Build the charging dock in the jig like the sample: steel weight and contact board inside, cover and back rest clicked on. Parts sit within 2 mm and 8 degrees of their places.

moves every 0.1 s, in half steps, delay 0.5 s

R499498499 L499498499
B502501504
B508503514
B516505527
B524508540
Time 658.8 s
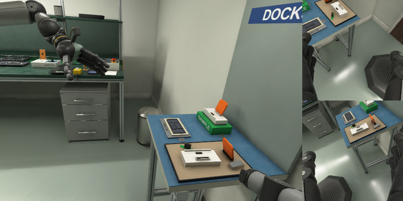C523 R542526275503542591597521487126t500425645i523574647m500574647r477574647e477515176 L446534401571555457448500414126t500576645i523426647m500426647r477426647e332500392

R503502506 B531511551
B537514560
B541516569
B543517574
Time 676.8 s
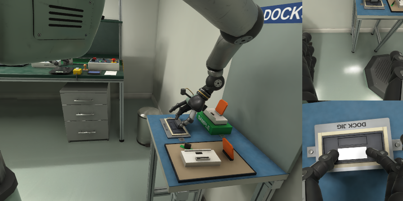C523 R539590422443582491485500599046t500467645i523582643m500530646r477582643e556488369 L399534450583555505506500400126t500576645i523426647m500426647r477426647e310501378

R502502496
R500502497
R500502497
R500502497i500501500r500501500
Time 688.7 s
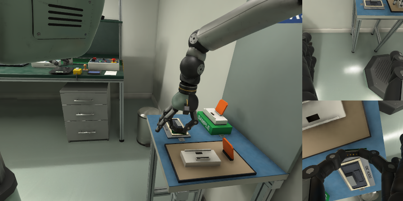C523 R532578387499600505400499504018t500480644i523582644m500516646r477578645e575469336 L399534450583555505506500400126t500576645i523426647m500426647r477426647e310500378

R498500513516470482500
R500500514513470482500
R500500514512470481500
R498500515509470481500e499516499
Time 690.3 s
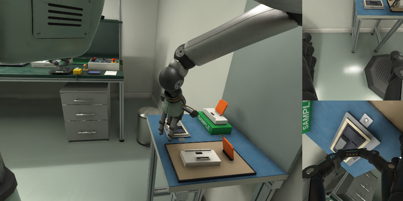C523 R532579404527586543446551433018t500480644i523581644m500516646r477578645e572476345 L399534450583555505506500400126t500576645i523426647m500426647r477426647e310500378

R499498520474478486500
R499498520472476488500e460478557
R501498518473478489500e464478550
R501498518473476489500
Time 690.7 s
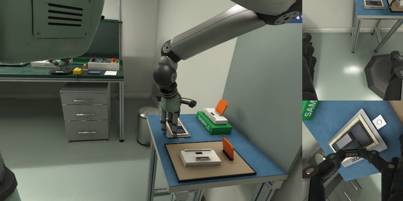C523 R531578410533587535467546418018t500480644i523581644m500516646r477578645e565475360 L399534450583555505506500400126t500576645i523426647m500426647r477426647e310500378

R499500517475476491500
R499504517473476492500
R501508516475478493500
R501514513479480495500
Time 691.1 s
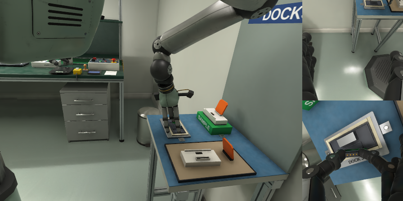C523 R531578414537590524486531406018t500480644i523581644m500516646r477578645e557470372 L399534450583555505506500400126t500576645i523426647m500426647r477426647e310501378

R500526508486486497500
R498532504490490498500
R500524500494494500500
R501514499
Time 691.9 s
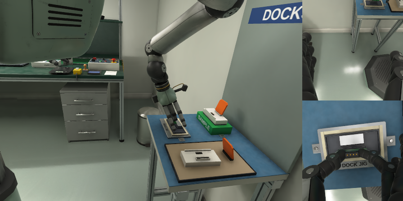C523 R531585420541591507515501401018t500480644i523581644m500516646r477578645e547473382 L399534450583555505506500400126t500576645i523426647m500426647r477426647e310500378

hold
R500502497
R500506497
R500510497499500499500
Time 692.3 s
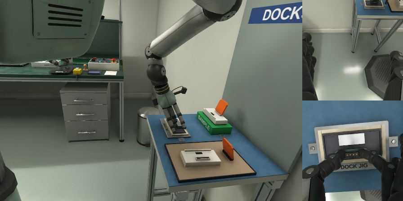C523 R531587420541591507515500401018t500480644i523581644m500516646r477578645e546474383 L399534450583555505506500400126t500576645i523426647m500426647r477426647e310500378

R500510497
R500508497
R500504497
R500504497
R500504497
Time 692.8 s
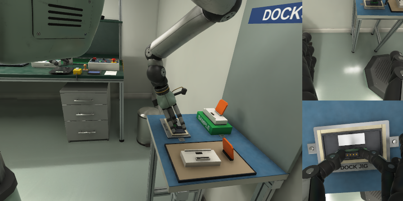C523 R531588420541591507515500401018t500480644i523581644m500516646r477578645e546475383 L399534450583555505506500400126t500576645i523426647m500426647r477426647e310500378

hold
R502502496
R501502499
R500500500
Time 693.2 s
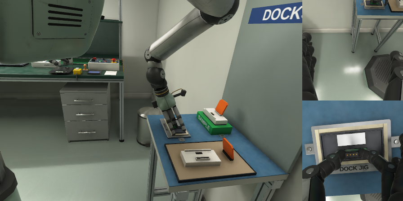C523 R531590420542591506515500401018t500480644i523581644m500516646r477578645e545477383 L399534450583555505506500400126t500576645i523426647m500426647r477426647e310500378

hold
R500500497
hold
hold
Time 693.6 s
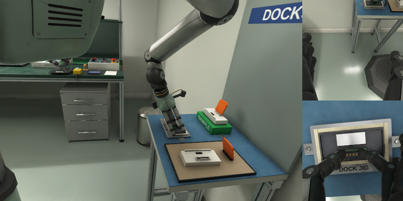C523 R531591420542591506515500401018t500480644i523581644m500516646r477578645e545477383 L399534450583555505506500400126t500576645i523426647m500426647r477426647e310500378

Rt500513495m500479491
R500498497t500505499m500493498
R500496497t500499500m500500501
Rm500501500
hold
R501498499t500499500m500500499
Rt500497499m500502499
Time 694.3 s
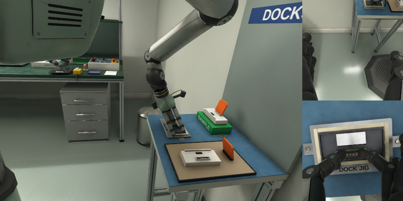C523 R531591420542591506515500401019t500480644i523581644m500516646r477578645e545477383 L399534450583555505506500400126t500576645i523426647m500426647r477426647e310500378

Rt500492500i500507496m500508500r500508496
Rt500492500i500512492m500509500r500516491
Rt500495500i500516489r500517490
Ri500513491m500503500r500516490
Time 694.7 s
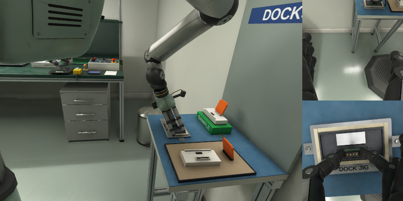C523 R531590420542591506515500401022t500478645i523581644m500518646r477578645e545477383 L399534450583555505506500400126t500576645i523426647m500426647r477426647e310500378

Ri500510493r500510493
Ri500506495r500507494
Ri500503497
hold
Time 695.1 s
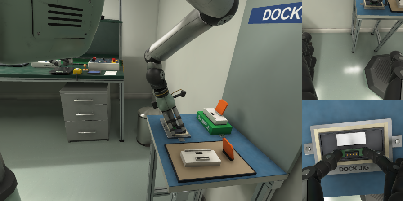C523 R531590420542591506515500401037t500472644i523591638m500526646r477591638e545477383 L399534450583555505506500400126t500576645i523426647m500426647r477426647e310500378

Rr500504496
Ri500503498r500504496
R500496497t500497500m500503500r500504496
R500488497t500494500i500504496m500506500
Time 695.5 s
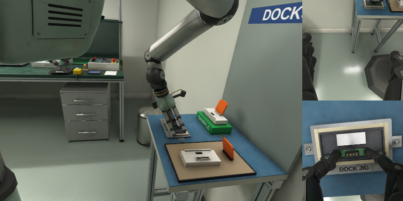C523 R531590420542591506515500401038t500471644i523600632m500527646r477600632e545477383 L399534450583555505506500400126t500576645i523426647m500426647r477426647e310500378

R502476496t500491500m500509500
R506462480t500489500m500511500
R513458461t500489500m500511500r500506494
R522470433500502500500
R531488408e550484454
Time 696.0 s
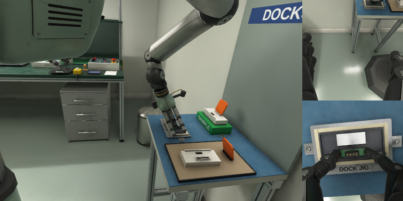C523 R531590420542591506515500401040t500470644i523601631m500528646r477598633e545476383 L399534450583555505506500400126t500576645i523426647m500426647r477426647e310500378

R536496398500502500500r500504496e553484448
R535496396499504501500
R533496395499504501500
R533498398
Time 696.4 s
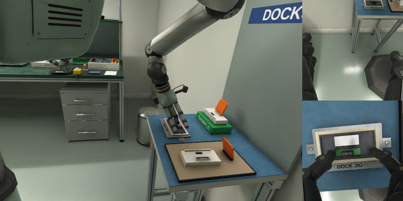C523 R533582415542591506515500401063t500459644i523603629m500540646r477598633e552471378 L399534450583555505506500400126t500576645i523426647m500426647r477426647e310500378

R530498406500502500500
R527498415r500504496
R522498433500502500500
R517498448
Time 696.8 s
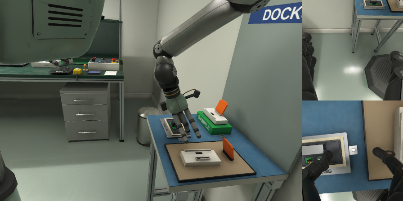C523 R540581393541591505513500401068t500456644i523603629m500542646r477599633e563469365 L399534450583555505506500400126t500576645i523426647m500426647r477426647e310500378

R510498466
R505500482r500504496
R503500492
hold
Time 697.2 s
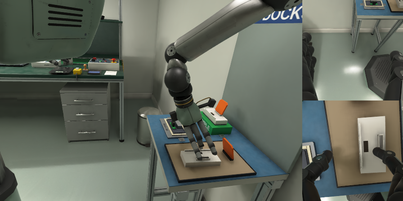C523 R547581374541591505512500401069t500456644i523603629m500542646r477598633e571468351 L399534450583555505506500400126t500576645i523426647m500426647r477426647e310500378

hold
R499508496r500504496
R499518496e503522492
R499528496500500503500e502532479
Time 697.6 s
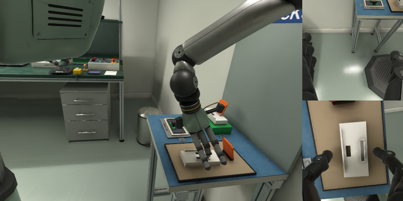C523 R549581368541591505511500401069t500456644i523603629m500542646r477598633e572468346 L399534450583555505506500400126t500576645i523426647m500426647r477426647e310500378

R500534494e504536475
R500532494r500504496e501538477
R500526497e499530484
R499518499e499518493
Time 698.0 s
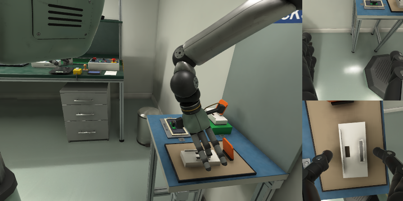C523 R548582368541591505511500401069t500456644i523603629m500542646r477598633e573470346 L399534450583555505506500400126t500576645i523426647m500426647r477426647e310500378

R499512499e499512496
R499508499r500504496e499512493
R500504497e500508492
Re500506492
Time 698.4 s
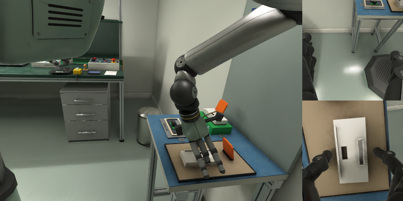C523 R548589367540591504511500401069t500456644i523603629m500542646r477598634e573478341 L399534450583555505506500400126t500576645i523426647m500426647r477426647e310500378

R500500497
Rr500504497
hold
hold
